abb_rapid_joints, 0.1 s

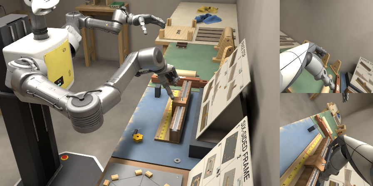R joints 78 46 -61 113 74 -57 -13, 646 17 135, 43 1 -90, -1 100 1, 73, tips 9 -10 133, 17 112 134, 7 47 81, -11 44 71. L joints -56 74 53 139 29 -22 126, 461 479 264, 72 -59 -38, -68 -70 -22, 104, tips 9 10 133, 25 -112 135, 6 -113 135, -11 -113 131. Torso joints 579. Base. Camera 808 -1088 750, -24 84 -49, 97 26 -2
T_ROB_R: MoveAbsJ [78.2,46.0,-60.8,113.3,74.2,-57.3,-12.5], vmax, fine, tool0;
T_ROB_R: g_MoveTo 73.4;
T_ROB_R: Set_thumb [8.8,-9.9,132.7];
T_ROB_R: Set_index [16.6,112.0,134.4];
T_ROB_R: Set_middle [7.0,47.4,80.7];
T_ROB_R: Set_ring [-10.7,43.6,71.2];
T_ROB_L: MoveAbsJ [-56.5,74.2,52.6,139.0,29.2,-22.1,126.3], vmax, fine, tool0;
T_ROB_L: g_MoveTo 103.7;
T_ROB_L: Set_thumb [8.8,9.9,133.1];
T_ROB_L: Set_index [24.9,-112.5,134.8];
T_ROB_L: Set_middle [6.5,-112.5,135.3];
T_ROB_L: Set_ring [-11.3,-113.2,131.3];
Set_torso [579.3];
Set_base [0.0,0.0,0.0];

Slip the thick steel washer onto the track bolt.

T_ROB_R: MoveAbsJ [77.4,48.7,-59.4,113.1,77.0,-57.6,-12.8], vmax, fine, tool0;
T_ROB_R: g_MoveTo 58.2;
T_ROB_R: Set_thumb [10.9,2.8,133.8];
T_ROB_R: Set_index [16.6,103.8,135.5];
T_ROB_R: Set_middle [7.0,47.3,80.4];
T_ROB_R: Set_ring [-10.7,43.8,70.8];
T_ROB_L: MoveAbsJ [-56.5,74.3,52.6,139.1,29.2,-22.2,126.4], vmax, fine, tool0;
